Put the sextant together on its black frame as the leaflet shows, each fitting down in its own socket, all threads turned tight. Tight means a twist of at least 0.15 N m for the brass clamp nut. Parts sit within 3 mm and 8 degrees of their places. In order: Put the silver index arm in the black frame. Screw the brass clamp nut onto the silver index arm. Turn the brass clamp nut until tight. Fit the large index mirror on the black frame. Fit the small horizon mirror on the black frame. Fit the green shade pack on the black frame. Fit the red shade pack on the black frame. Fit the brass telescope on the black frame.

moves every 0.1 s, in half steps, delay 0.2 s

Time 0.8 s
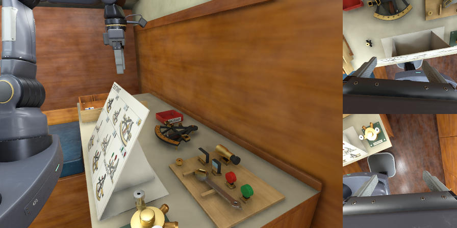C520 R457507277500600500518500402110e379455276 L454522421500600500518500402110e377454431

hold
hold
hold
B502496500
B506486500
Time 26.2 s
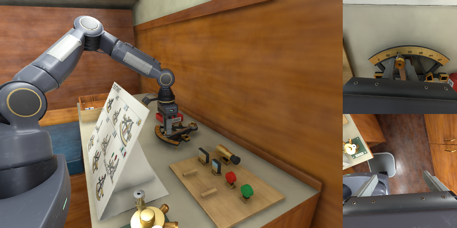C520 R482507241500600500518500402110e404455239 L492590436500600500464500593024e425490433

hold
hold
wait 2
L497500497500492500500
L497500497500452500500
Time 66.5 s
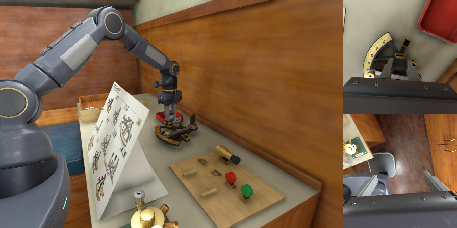C520 R483507241500600500518500402110e404455239 L495585462500600500570500572031e447485414

hold
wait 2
L499498497
L499498496
hold
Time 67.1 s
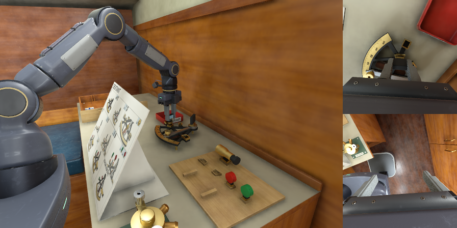C520 R482507241500600500518500402110e404455239 L495585462500600500569500572031e448486415

hold
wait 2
L498502499
L498506499
L498508499
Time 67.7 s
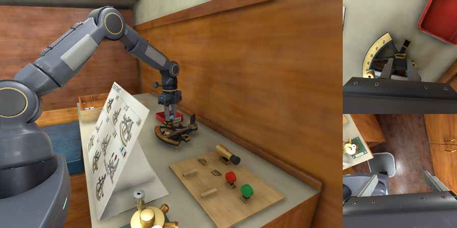C520 R482507241500600500518500402110e404455239 L495585461500600500569500572031e448486414

L498506499
L498506499
L498508499
L498508499
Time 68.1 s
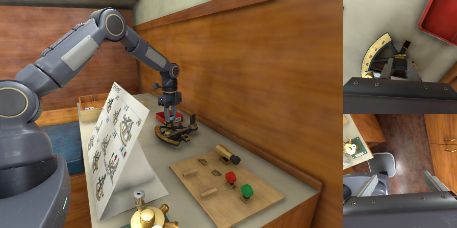C520 R482507241500600500518500402110e404455239 L495587461500600500569500572031e448487415

L498504499501500498500
hold
hold
hold
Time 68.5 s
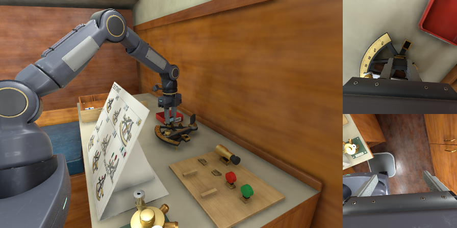C520 R482507241500600500518500402110e404455239 L495589461500600500569500572031e448487415

L499500497500500500513
hold
hold
hold
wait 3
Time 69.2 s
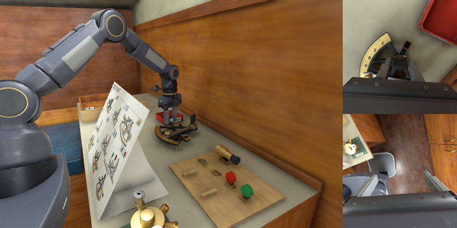C520 R482507241500600500518500402110e404455239 L495589461500600500569500572044e448487415

hold
L498480499
L499460497
L503438490500504500500
L509430473500512500500
L527446437500532500500
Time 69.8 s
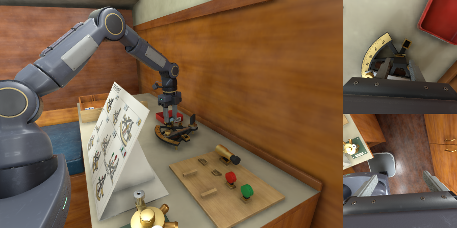C520 R483507241500600500518500402110e404455239 L495585461500600500569500572044e447485414

L540472402500548500500
L550488384500556500500
L551496380500558500500
L548502383500558500500
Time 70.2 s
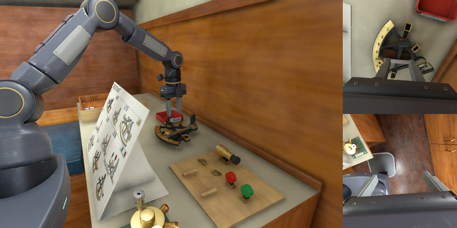C520 R482507241500600500518500402110e404455239 L502575446500600500586500552044e446477406

L549504381500560500500
L550504384500558500500
L551506382500558500500
L550508384500558500500
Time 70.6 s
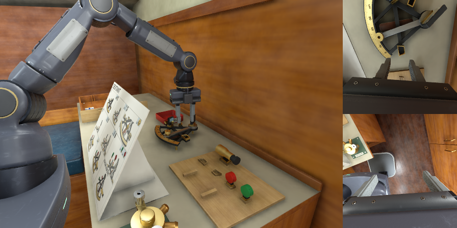C520 R483507241500600500518500402110e404455239 L511575424500600500599500516044e449475400

L551510380500560500500
L551512380500560500500
L550512384500558500500e541530465
L549514381498558499500
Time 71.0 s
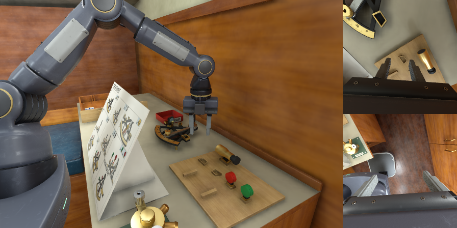C520 R483507241500600500518500402110e404455239 L524577396500600501595500469044e458479389

L547516387498556499500
L544516396500552500500
L541516406500546500500
L535514419500540500500
